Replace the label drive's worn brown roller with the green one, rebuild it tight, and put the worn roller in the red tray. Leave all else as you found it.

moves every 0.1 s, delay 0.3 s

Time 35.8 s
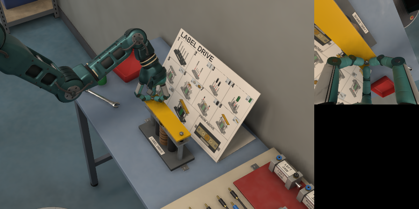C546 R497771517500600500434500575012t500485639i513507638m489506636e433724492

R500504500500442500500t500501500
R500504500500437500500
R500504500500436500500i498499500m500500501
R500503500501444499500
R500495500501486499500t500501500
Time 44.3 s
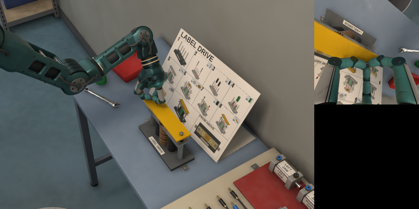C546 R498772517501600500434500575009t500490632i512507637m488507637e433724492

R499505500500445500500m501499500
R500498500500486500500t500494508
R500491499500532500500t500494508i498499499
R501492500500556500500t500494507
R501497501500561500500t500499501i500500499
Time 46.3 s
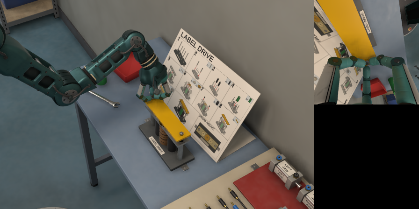C546 R497770517499600500419499559011t500488636i514508641m489506636e431726489

R499508501500466501500
R499507501500442501500t500497505
R499507501500437500500t500496506m501500501
R499507500500437500500i498499498
R499505500500445500500t500495507
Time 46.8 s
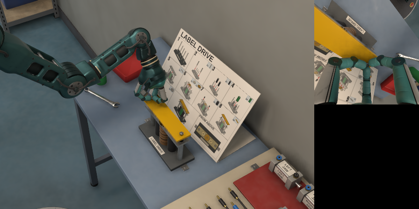C546 R498772517500600500419500559009t500490632i512507637m488507636e431726490

R499498500500486500500t500494508i497498498
R500491500500531500500t500493508
R501492500500556500500t500494507i499499500
R502497501500561499500t500497503i501500501m500500499
R501507501500562499500t500502497
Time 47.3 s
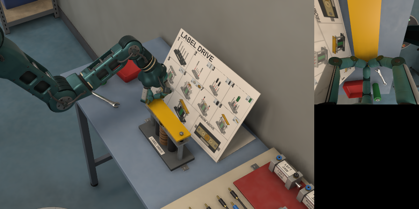C546 R497770517499600499402499518009t500486638i510506635m489506637e427730485

R501514500500554499500t500504496
R501511500500512499500t500503496
R500508500500467500500t500502498i502501504
R500507500499442501500i503502505
R501507500499437500500t500502498i504502506
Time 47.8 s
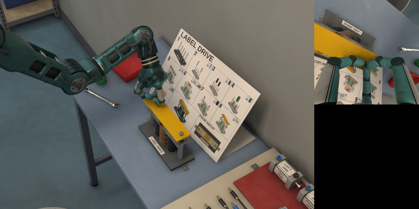C546 R497772517501600500448500585009t500486638i509505633m489507636e435722493

R501507500500436500500i505503507
R501505500501445500500t500502498i505503508
R501497500501486499500t500503499i505503509m501499501
R501490500500531499500t500503499i506504509
R501491501500556500500i506504507
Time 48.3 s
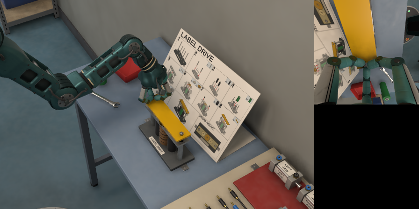C546 R497772517499600499400499500008t500486637i509505632m488507636e426731483

R501496501500562499500t500499500i501501500
R500507501500562499500i498499496m500500499
R501515500500554499500t500499501i497498496
R501512500499512500500i498499497
R500509499499467501500t500498503
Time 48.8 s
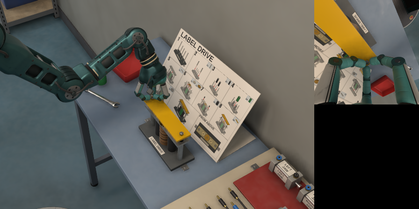C546 R497770517500600500434499575010t500488636i513508639m489506637e433724492

R499508500500442501500t500497504i498499499m497502504
R499508500500437500500
R499508500500436500500t500496505m496502505
R499507499500445500500t500495506
R500499499500486500500i497498498
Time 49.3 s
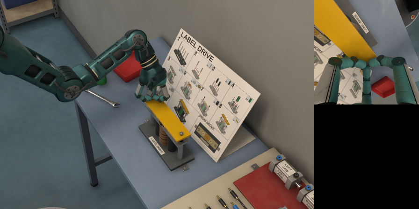C546 R498771517500600500408500539007t500490633i512507637m491505634e429728487

R500492499500531500500t500494506m495503506
R501492501500555500500t500495505i499499499
R502495502500557499500t500499501i501500501m500500499
R501498501500537499500t500502498m502499498
R500498500500515499500t500503497
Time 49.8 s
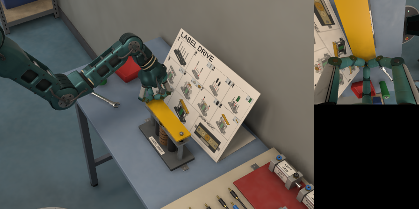C546 R497769517499600500408499539012t500484640i510506636m487508639e429728487

Rm502499498
hold
R500502500500503500500t500501499
R500510501500524501500
R500517500500539501500
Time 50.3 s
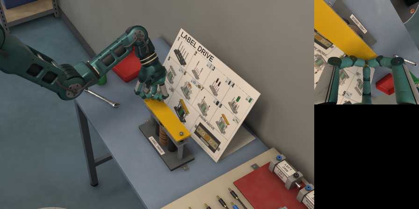C546 R497768517500600500426500567009t500487637i511506637m489506636e432725491

R501512500499510500500
R499510500499467500500m499501502
R499509500500442501500t500498503i502501503
R499509499500437501500
R500509499499437500500t500497504i503502504m497501504
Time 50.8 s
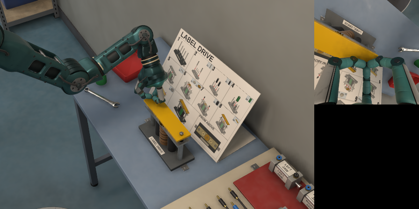C546 R497771517501600500434500575006t500489634i510506634m490506634e433724492

R500508499499445500500
R500500499500486500500t500496504m497502504
R500493499500532500500t500496505i504502505
R501493500500556500500t500496504m497502503
R502496501500561500500t500499501i500500499m499500500
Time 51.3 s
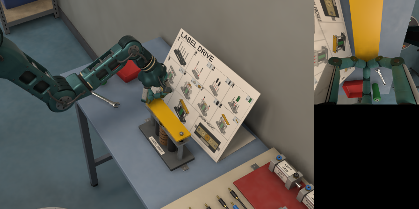C546 R497771517500600500400500500007t500488636i510506636m490506636e426731483

R500507500500562500500t500502498m501500499
R500514499499554499500m501499498
R500512499499512499500t500502498i499499499
R501505500499467500500m501499499
R500503500500443501500t500501499
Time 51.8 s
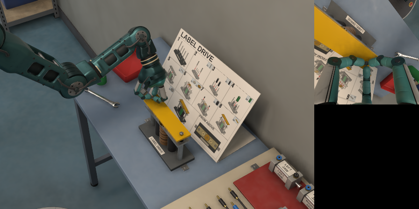C546 R497772517500600500449500586011t500486638i512507637m488507637e435722493

R500502500500437500500
R500502500500436500500i498499500m502499500
R500501500500445499500
R500493500501487499500
R500486500501532499500i498499499
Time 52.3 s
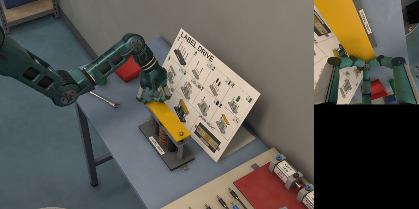C546 R497773517499600499402499517011t500486636i512507637m488507637e427730485

R501487501500555499500t500502499i498499499
R501495501500561499500t500501500i500500499
R501507500500562500500i501500500m500500499
R501515500499554500500t500499501m499500500
R501512500499512500500
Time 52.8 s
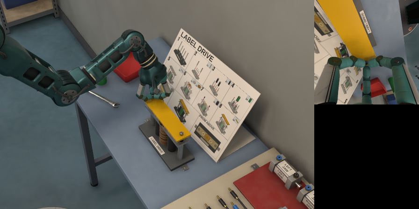C546 R497769517500600500419499558007t500488636i510506636m490506637e431726489

R500510500500467500500
R499509500500442501500i502501503
R499509500499437501500m497502503
R499509500499436501500t500496504i503501504m497502504
R500507500500445500500m496502504
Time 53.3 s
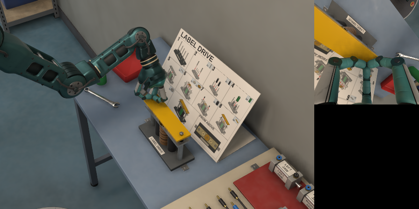C546 R497771517500600501419500559005t500489634i510506634m491505634e431726489

R500500499500486499500t500496505i503502505m496502505
R500493499500531500500t500495505i504502505m495503505
R501493501500555500500t500496504
R502496502500562499500t500499500i500500499m499501501
R501507501500562499500t500502498i499499498m502499498
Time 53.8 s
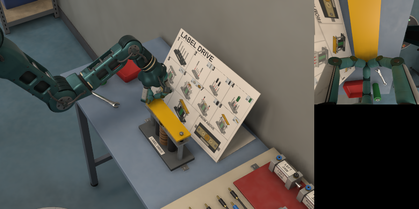C546 R497770516499600499402499518011t500486638i512507638m488507638e427730485

R500514500500554499500
R500512499500512500500m502499498
R501505500500467500500t500502499i499499499
R500502500500443500500m501499499
R500502500500437500500
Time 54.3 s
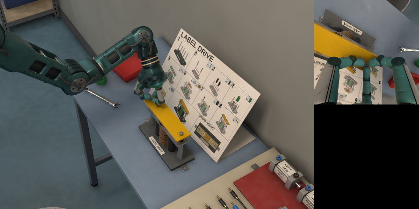C546 R497773517500600500448500585011t500486637i512507637m488507637e435722493

R500502500500436500500
R500501500500444499500i498499499
R500493500501486498500m502499499
R500485500501532499500
R501486501500556499500t500502499
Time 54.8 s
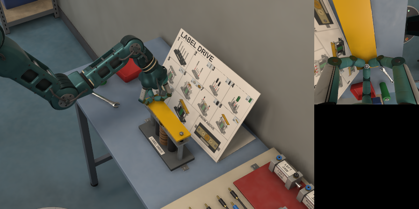C546 R497773517499600499400499499011t500487637i512507637m488507637e426731483

R501495501500561499500
R501508501500562500500t500500499i501500501m500500501
R502515500500554500500t500499500
R501512500499512500500
R500510499499467500500m498501502
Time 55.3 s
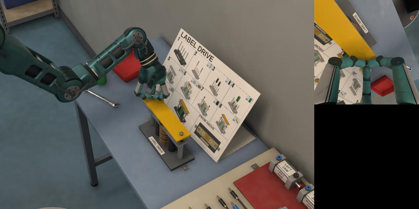C546 R497770517500600501434499575007t500488636i510506636m490506636e433724491

R499509500500442501500t500498503
R499509499500437501500t500497503i502501503m497502503
R499509499500437500500t500497504i503502504
R500508499500445500500m496502504
R500500499500486500500t500496505i504502504m495503504
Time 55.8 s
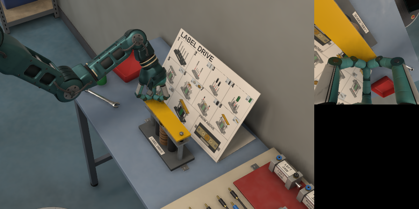C546 R497771517500600500408500539005t500489634i509505634m491505634e429728487

R500493499500531500500i504502504m495503504
R501493501500556500500t500496504i504502503m496502503
R502495501500558499500t500498501i500500499m501500500
R501497500499537499500t500501498i498499498m502499498
R500498500499514499500t500502497
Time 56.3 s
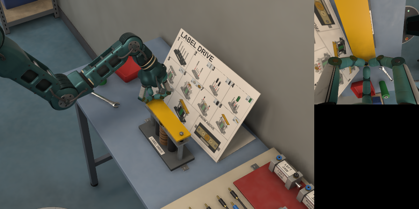C546 R497769517499600500408499539014t500485639i513507638m486508638e429728487

R500499500t500502498
hold
R501502500500504500500
R500510501501525500500
R500516501500539500500
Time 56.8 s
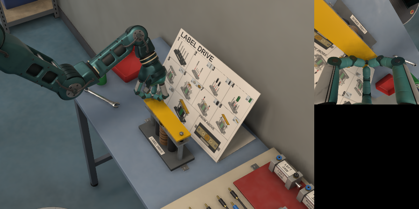C546 R497768517500600500426501567010t500487637i511506636m488507636e432725491

R501512500500509500500
R500505500500466500500
R500502500500443500500t500501500
R500501499500438500500m501499500
R500501500500437500500
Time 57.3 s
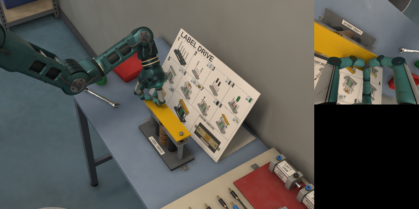C546 R497773517500600500433500574011t500486636i512507636m488507636e433725491

R500500500500445499500i498499500
R500492500500486499500t500502500
R500485499500532499500m502499500
R501487501501557499500t500502499
R501496501500562500500m501500500
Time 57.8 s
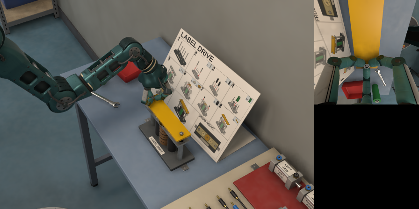C546 R497772517499600499400499500011t500486637i512507637m488507637e426731483

R501507500500562500500t500499500i501500500
R501514500499554500500
R501511499499512500500
R499509500499467501500
R499508500500442501500m497501502
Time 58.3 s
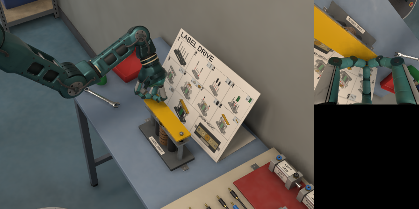C546 R498771517501600501449500586006t500489635i510506635m491505635e435722493

R499508500500437501500t500497503i502501503
R499508499500436500500i503502503m496502503
R500507499500445500500t500497504i503502504
R500500499499487500500t500496504m496502504
R500493499500532500500t500496505i504502504m496502504
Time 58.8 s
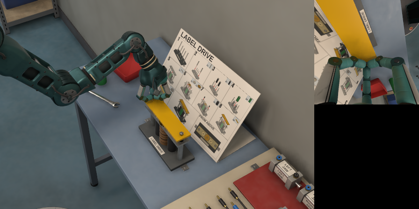C546 R497771517500600500402500517005t500489634i509505634m491505634e427730485

R501493500500555500500t500496504i503502503m497502503
R502496501500561499500t500499501i500500499m500500499
R500506501499562499500t500502498m502499498
R500513500499554499500i498499498
R501511500500512500500t500502498
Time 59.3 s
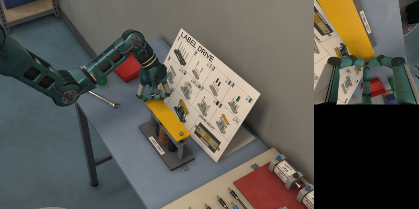C546 R497769517499600501419499558014t500485639i513507638m487508638e431726489

R501505500500467501500
R500501500500443500500t500501499
R500500500500438499500
R500501500501437499500t500501499i498499499
R500499500501445499500m502499499
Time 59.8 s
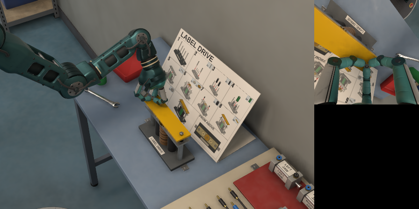C546 R497773517499600500419499558011t500486637i512507637m488507637e431727489

R500492500500487499500t500502499
R501485500500532499500i498499499
R501487501500556499500
R500494501500557499500
R501498500500537499500t500499500i501500500m499500500
